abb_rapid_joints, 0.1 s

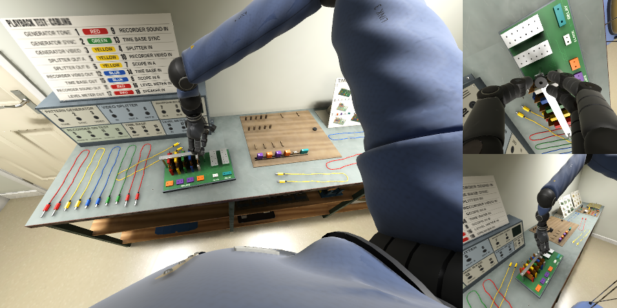R joints 112 10 -118 113 -60 11 34, 632 73 140, 0 0 -100, -91 41 0, 26, tips 0 -25 177, 15 23 178, -15 23 178. Torso joints 703. Base. Head -7 52. Camera 132 -12 712, 61 -7 -79, -12 -99 0
MoveAbsJ [112.1,10.4,-118.4,112.8,-60.0,10.8,34.1], vmax, fine, tool0;
g_MoveTo 25.6;
Set_thumb [0.0,-24.8,176.6];
Set_index [15.2,23.3,177.8];
Set_middle [-15.2,23.4,177.9];
Set_torso [702.9];
Set_base [0.0,0.0,0.0];
Set_head [-7.0,51.8];

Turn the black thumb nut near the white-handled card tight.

MoveAbsJ [113.9,9.3,-120.8,112.9,-57.0,11.6,9.2], vmax, fine, tool0;
g_MoveTo 25.1;
Set_thumb [0.0,-24.9,176.6];
Set_index [15.2,23.8,177.7];
Set_middle [-15.2,23.8,177.8];
Set_torso [703.9];
Set_base [0.1,0.0,0.0];
